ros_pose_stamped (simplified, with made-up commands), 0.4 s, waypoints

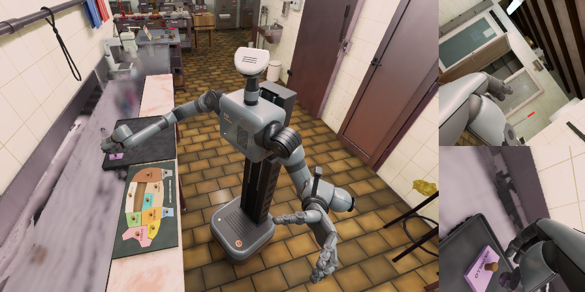R 612 -532 68, -14 -48 -87, 92 -39 7, 24, tips 16 27 124, 25 68 125, 6 67 125, -13 40 67. L 396 504 437, 97 -18 17, -16 -98 -12, 96, tips 17 13 122, 29 -106 123, 6 -107 125, -18 -107 121. Base. Camera 638 558 874, -45 -60 -66, -80 60 -1
right_pose: {position: {x: 0.6122, y: -0.5321, z: 0.0680}, orientation: {x: 0.810, y: 0.525, z: -0.197, w: 0.168}}
right_gripper: {position: 0.0244}
right_thumb: {thumb_x: 0.0165, thumb_y: 0.0266, thumb_z: 0.1235}
right_index: {index_x: 0.0254, index_y: 0.0678, index_z: 0.1246}
right_middle: {middle_x: 0.0056, middle_y: 0.0673, middle_z: 0.1249}
right_ring: {ring_x: -0.0131, ring_y: 0.0401, ring_z: 0.0666}
left_pose: {position: {x: 0.3961, y: 0.5037, z: 0.4366}, orientation: {x: 0.635, y: -0.097, z: 0.766, w: 0.025}}
left_gripper: {position: 0.0960}
left_thumb: {thumb_x: 0.0168, thumb_y: 0.0126, thumb_z: 0.1220}
left_index: {index_x: 0.0291, index_y: -0.1060, index_z: 0.1235}
left_middle: {middle_x: 0.0056, middle_y: -0.1069, middle_z: 0.1246}
left_ring: {ring_x: -0.0180, ring_y: -0.1070, ring_z: 0.1210}
base: {forward: 0.0000, left: 0.0000, turn_left: 0.000}

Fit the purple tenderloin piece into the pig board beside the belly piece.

right_pose: {position: {x: 0.6124, y: -0.5322, z: 0.0438}, orientation: {x: 0.810, y: 0.525, z: -0.197, w: 0.169}}
right_gripper: {position: 0.0245}
right_thumb: {thumb_x: 0.0165, thumb_y: 0.0280, thumb_z: 0.1235}
right_index: {index_x: 0.0254, index_y: 0.0663, index_z: 0.1246}
right_middle: {middle_x: 0.0056, middle_y: 0.0653, middle_z: 0.1249}
right_ring: {ring_x: -0.0131, ring_y: 0.0402, ring_z: 0.0662}
left_pose: {position: {x: 0.3962, y: 0.5040, z: 0.4363}, orientation: {x: 0.635, y: -0.097, z: 0.766, w: 0.025}}
